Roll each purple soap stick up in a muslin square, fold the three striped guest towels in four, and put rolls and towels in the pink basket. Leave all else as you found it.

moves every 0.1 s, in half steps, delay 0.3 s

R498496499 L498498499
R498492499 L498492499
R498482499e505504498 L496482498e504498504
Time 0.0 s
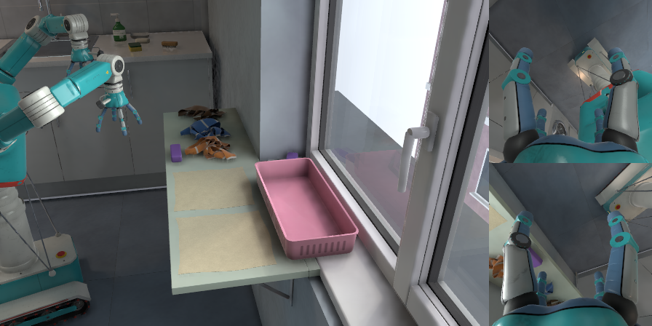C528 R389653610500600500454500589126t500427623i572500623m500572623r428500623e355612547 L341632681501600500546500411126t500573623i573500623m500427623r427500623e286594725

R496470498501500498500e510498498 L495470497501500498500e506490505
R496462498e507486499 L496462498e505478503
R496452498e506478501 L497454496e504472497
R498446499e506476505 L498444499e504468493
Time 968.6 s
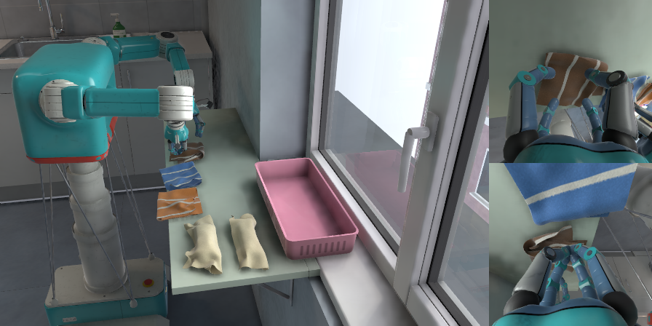C528 R439677611495595530419479555000t500495622i506500623m500504625r494500623e453601528 L450675643511596472589479460060t500536623i538500623m500463624r463500623e417608723

R511460505487500498500t500514491i478500484m500477482r522500485 L513458529512514504500e496462503
R510460507490500497500t500507495i487500492m500486490r513500492 L513460529512512504500
R510460507490500497500t500502498i495500497m500494496r505500497 L511462528511512501500
R507470504489500499500t500502498m500494496r505500497 L507470521508510502500
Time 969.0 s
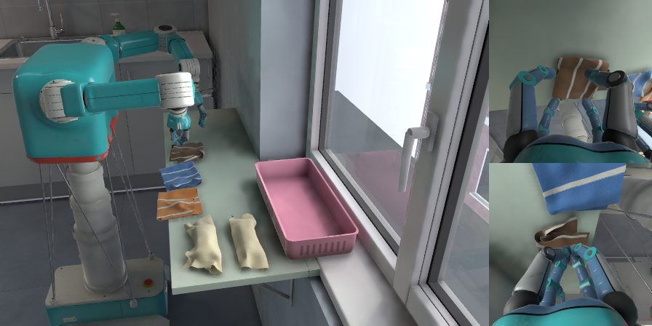C528 R442669612496598520419485556000t500495623i506500623m500505624r494500623e453593533 L452666650505598480585485450060t500536623i537500623m500463624r463500623e416601724

R505478503494500499500 L506476514506506501500
R500488500i494500496 L501488507
L499494502502502501500
Rt500503498r506500497
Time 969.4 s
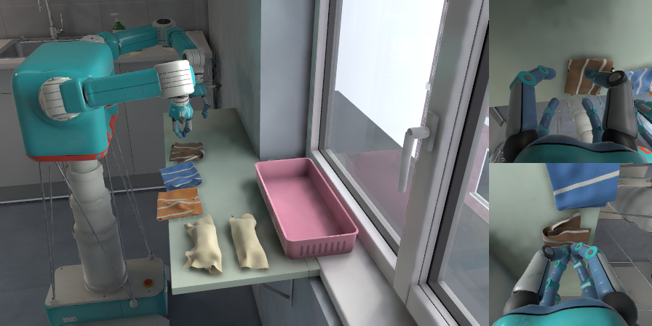C528 R444662613497599514419490557000t500493623i508500624m500506624r492500624e452589536 L454660655503599486582490444060t500536623i537500623m500463624r463500623e416596724

R500496500
Ri494500497
Rm500494496
R504500497498500499500t500500499i498500498m500498497r502500498 L502500496t500505500i505500500m500495499r495500500
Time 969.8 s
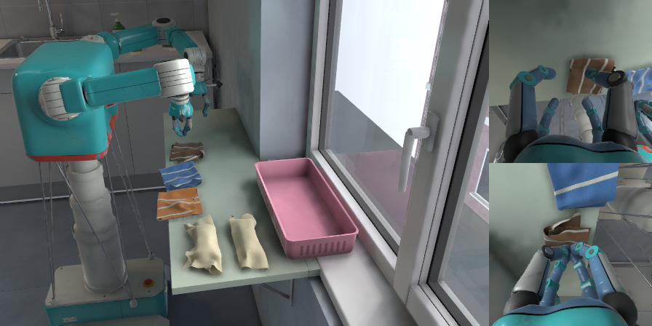C528 R444662613497599514419490557000t500493622i508500623m500506624r492500624e452588536 L455660655502599487581491443060t500536623i537500623m500463624r463500623e416596724

R511504492t500485502i514500501m500514501r486500501 L506506492503498499500
R519506485496500498500t500473502i531500501m500532501r469500501 L513512487504498500500
R529508478496500500500t500466500i535500500m500536500r465500500 L521514481504498500500
R532510476494500499500r473500499 L522516478504498500500m500499500
R533512474494500499500i514500498m500515498r486500498 L522518478506496501500
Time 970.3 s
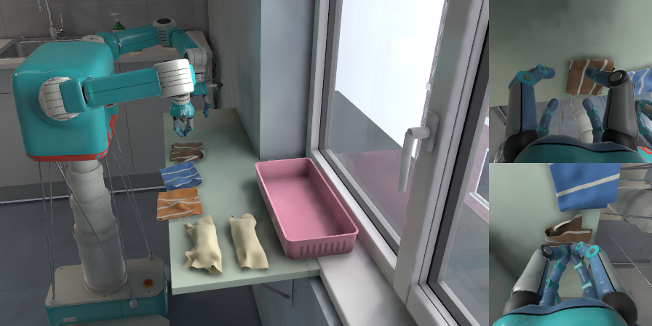C528 R446663612498599513418491557011t500487623i512500623m500511624r488500623e452589535 L456661654502599488582491443067t500540623i540500623m500460623r460500623e418597721

R533512474494500499500t500496500i505500499m500506499r495500499 L521518479506496501500
R535510475 L522518478504498500500
R534510477496500498500m500500499 L522518478504498500500
R535510475495500497500t500501500m500499500 L522518478506498501500
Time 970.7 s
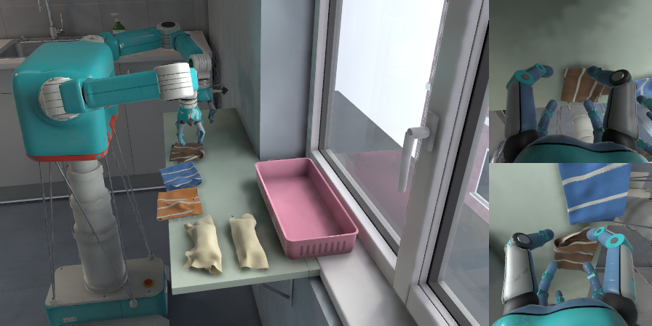C528 R452665607498600509418493557070t500458623i542500623m500541624r458500623e452590533 L460665650502600491583494445069t500541623i542500623m500459623r459500623e422598715

R535510475494500499500i499500500 L524516479506498501500
R532510476494500499500r501500500 L523516480504496500500
R529514477495500497500 L521518481504496500500
R529516478495500497500 L518520482504498500500
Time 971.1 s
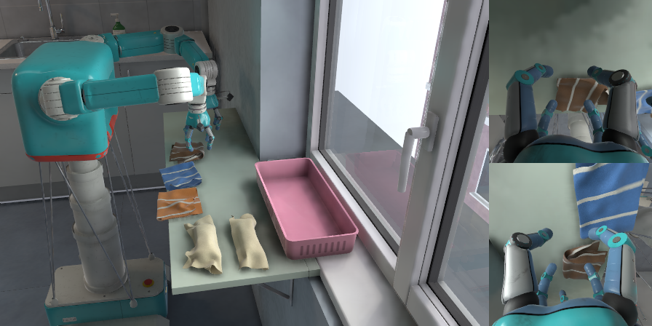C528 R461668601499600505418497558072t500457623i543500623m500542623r457500623e452593530 L466670645501600496584497446069t500541623i542500623m500459623r459500623e427602705

R522520482e501508498 L514524485504498500500
R515528487498500499500e503510504 L510526489
R509534491 L505528494
R504538493 L502532496
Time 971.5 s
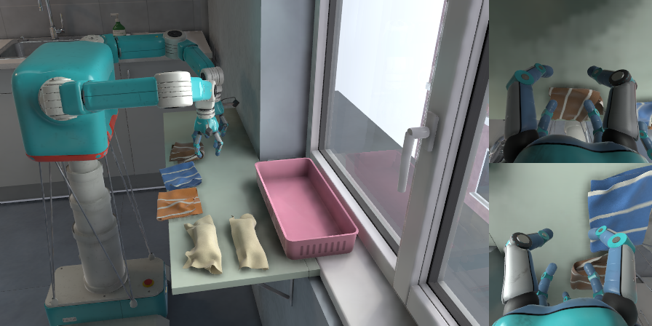C528 R468672596500600501418500558071t500458623i542500623m500542623r458500623e452594529 L471674641500600499585500448069t500541623i542500623m500459623r459500623e430604699

R502542492500500500500 L499532497
R504542493 L496532498
R501536494 L498528499
R499526497 L498520499
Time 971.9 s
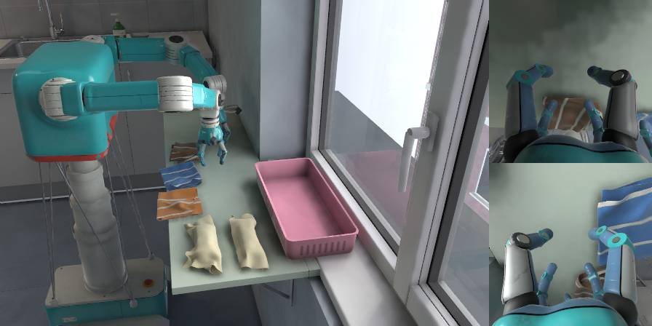C528 R470681594500600500418500558071t500458623i542500623m500542623r458500623e453600529 L473682640500600500586500448069t500541623i542500623m500459623r459500623e431610695

R499514497 L498510499
hold
R498498499
L498498499
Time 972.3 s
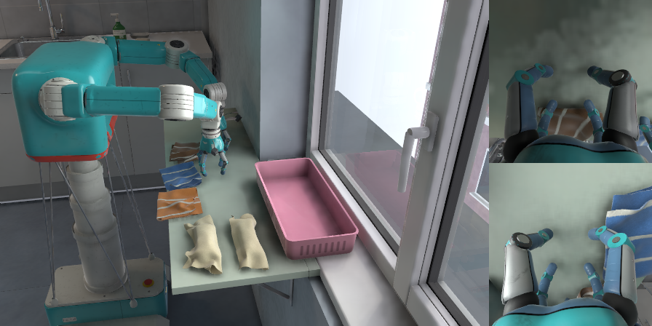C528 R471689593500600500418500558071t500458623i542500623m500542623r458500623e453604529 L472688640500600500586500448069t500541623i542500623m500459623r459500623e431613694

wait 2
L494496499
R494498499 L489496499
R489498499 L485496499
R488496496 L481496497
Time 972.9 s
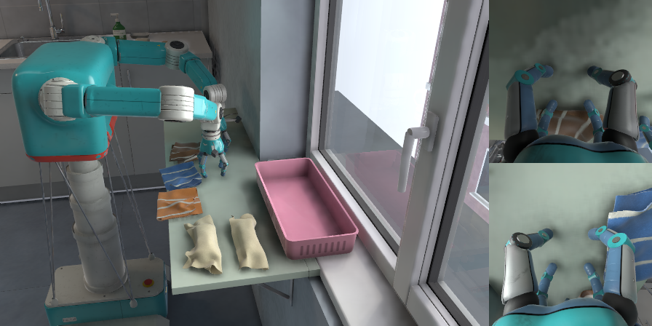C528 R471689592500600500418500558071t500458623i542500623m500542623r458500623e453604529 L472688639500600500586500448069t500541623i542500623m500459623r459500623e431613694

R488496496 L479498496
R487496498 L479498496
R487498498 L479498496
R487498498 L479496496
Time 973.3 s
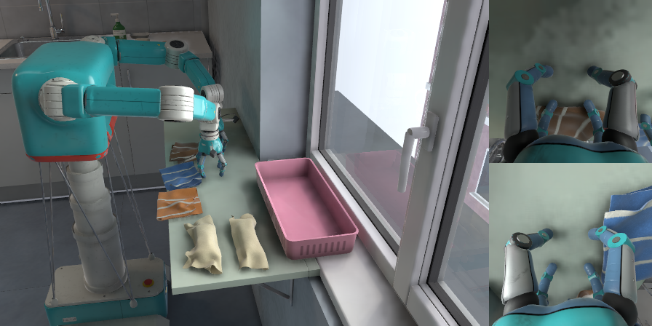C528 R469689592500600500418500558071t500458623i542500623m500542623r458500623e453604528 L469688639500600500586500448069t500541623i542500623m500459623r459500623e430612696

R487498498 L479496496
R487496498 L479496496
R487496498 L479498496
R488498496 L479498496
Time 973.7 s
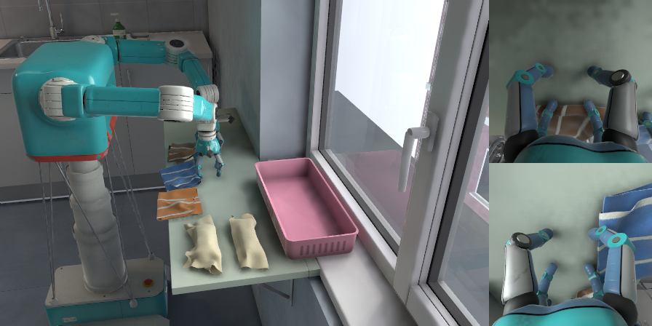C528 R467689592500600500418500558071t500458623i542500623m500542623r458500623e453603528 L465688638500600500586500448069t500541623i542500623m500459623r459500623e430612697

R488498496 L479498498
R487498498 L479498498
R487496498 L479496496
R487496498 L482496496
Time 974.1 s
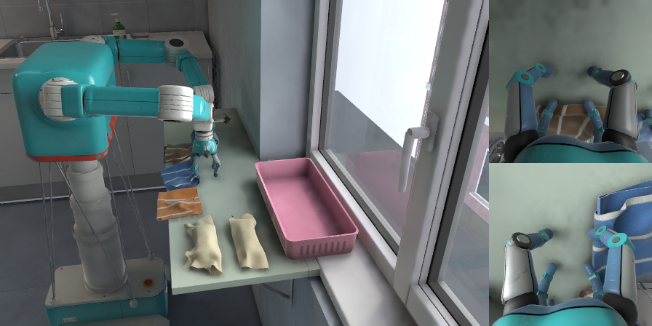C528 R464689591500600500418500558071t500458623i542500623m500542623r458500623e453603527 L461688637500600500586500448069t500541623i542500623m500459623r459500623e429612699

R490498497 L486498497
R494498499 L489498499
R496498500
L496496500
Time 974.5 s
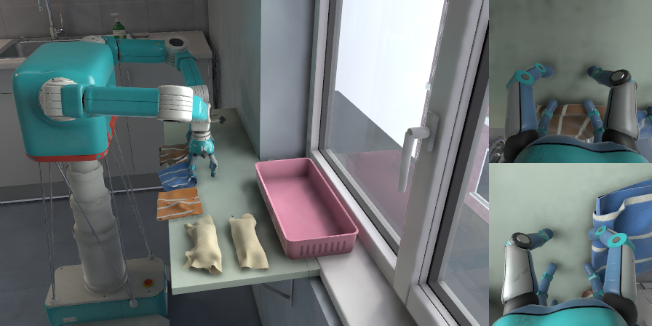C528 R462689591500600500418500558071t500458623i542500623m500542623r458500623e453603526 L457688637500600500586500448069t500541623i542500623m500459623r459500623e429611699

hold
hold
hold
R506488501 L505490503
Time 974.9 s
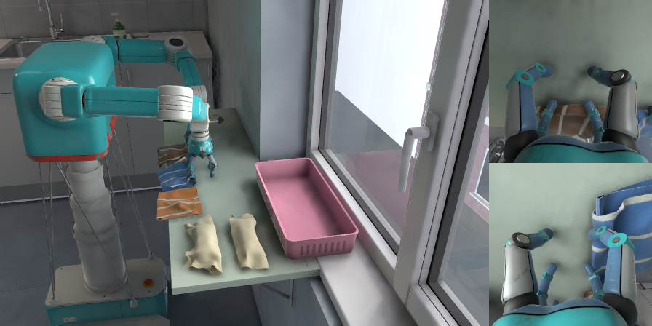C528 R462689591500600500418500558071t500458623i542500623m500542623r458500623e453603526 L456688637500600500586500448069t500541623i542500623m500459623r459500623e429611700

R510478503e500480504 L511478510
R504464500e499474502 L503466517
R494452499 L491456522
R487448498 L487452522
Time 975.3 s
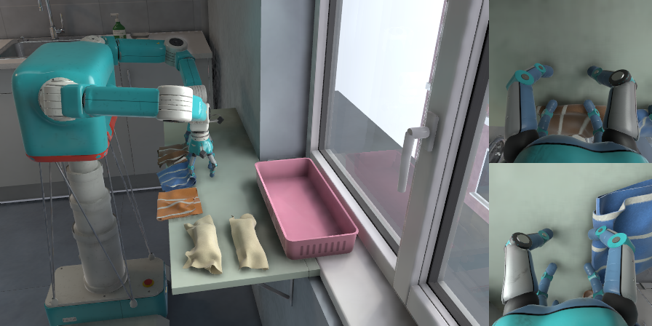C528 R463688591500600500418500558071t500458623i542500623m500542623r458500623e453601527 L457687637500600500586500448069t500541623i542500623m500459623r459500623e429610700

R487450500 L484452523
R482454500 L481456524
R475456501 L478456522497502501500
R468460502502500501500 L473458522496502500500
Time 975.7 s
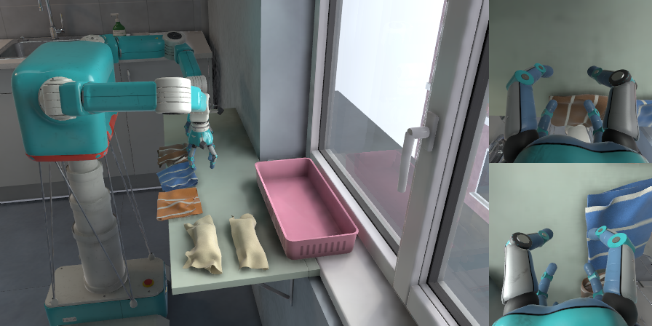C528 R461678591500600500418500558071t500458623i542500623m500542623r458500623e452595525 L455678642501600500586500448069t500541623i542500623m500459623r459500623e427604707

R462464504504500500500 L471462526494502499500
R460468505506500501500 L468464524494504499500
R455468505 L466464523494504499500
R454468506504500502500e495476497 L466464523492504498500e470474538
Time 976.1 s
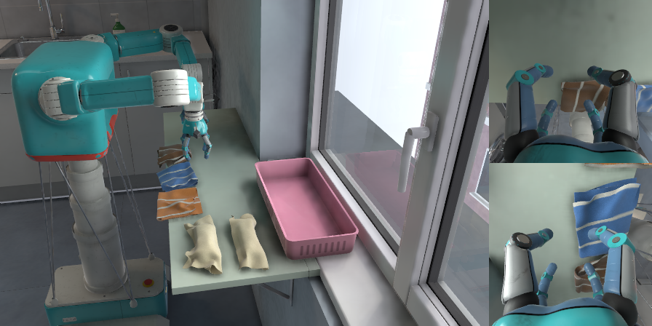C528 R456669591500600501418499558071t500458623i542500623m500542623r458500623e451590522 L450669647501600498585498447069t500541623i542500623m500459623r459500623e422599715

R454470506505500503500 L466464523492504498500
R453470505506500501500 L464464522494504499500
R455470505504500500500 L467464522494504499500
R466476505 L473472518494502499500
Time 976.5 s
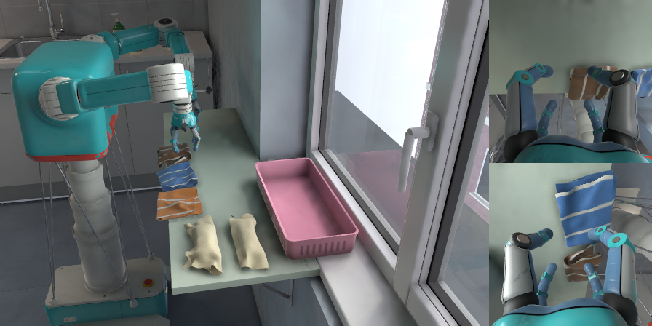C528 R446663593499600505418497558071t500458623i542500623m500542623r458500623e450585521 L443662653502600492583494445069t500541623i542500623m500459623r459500623e415593724

R476484504502500501500 L480482513496502500500
R488492501 L490490506
R496496500
hold
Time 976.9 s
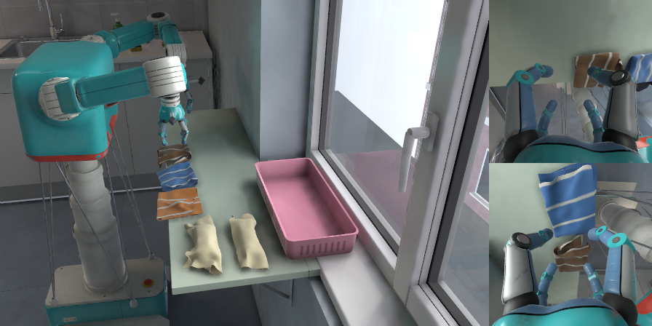C528 R438657594499600508418495557071t500458623i542500623m500542623r458500623e449582521 L437655657503599487582490443069t500541623i542500623m500459623r459500623e409590730

hold
B499500500
B490500500
B475500500
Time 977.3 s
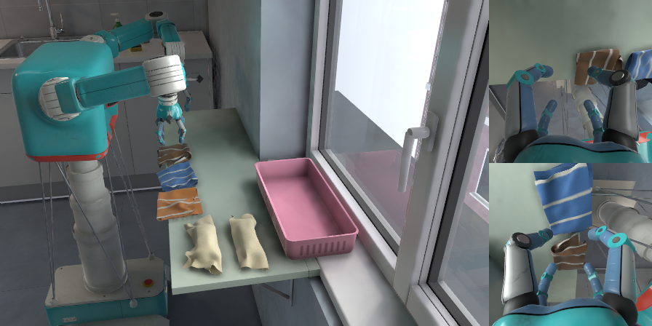C528 R437657594499600509418494558071t500458623i542500623m500542623r458500623e449582521 L436655657503599487582490443069t500541623i542500623m500459623r459500623e408590731

B464500500
B459500500
B462500500
B474500500
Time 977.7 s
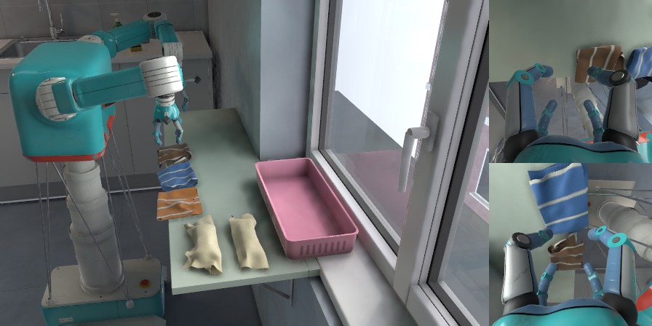C528 R430657593498600508418494557071t500458623i542500623m500542623r458500623e439582520 L429655656502599487582491443069t500541623i542500623m500459623r459500623e399590729

B489500500
hold
hold
hold
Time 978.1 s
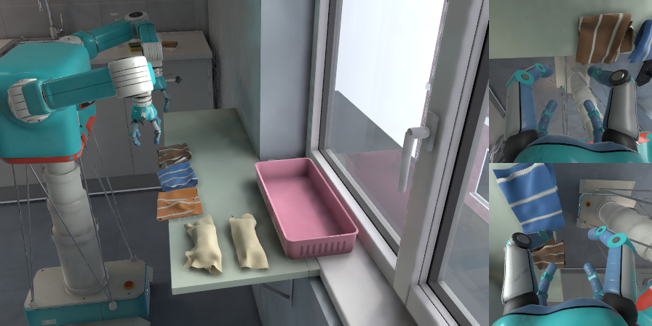C528 R416657591499600509418494557071t500458623i542500623m500542623r458500623e428582518 L415654654503599487582490443069t500541623i542500623m500459623r459500623e388590728

hold
hold
hold
Re503514499
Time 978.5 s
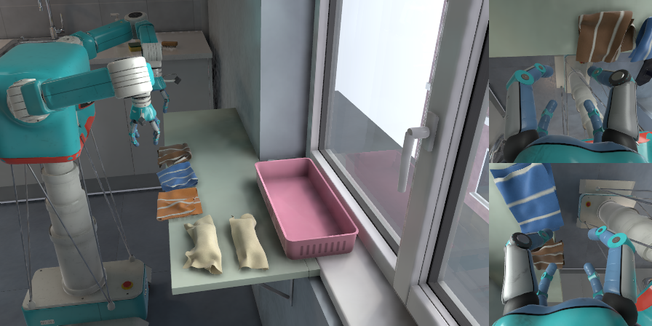C528 R416657591499600509418494557071t500458623i542500623m500542623r458500623e428582518 L415654654503599487582490443069t500541623i542500623m500459623r459500623e387590728

Re505526494
Re506534492
R498500504499500497500t500493500i507500500m500507500r493500500e506528501 L498498504500496500500
R495502511499500493500 L499500511499490502500
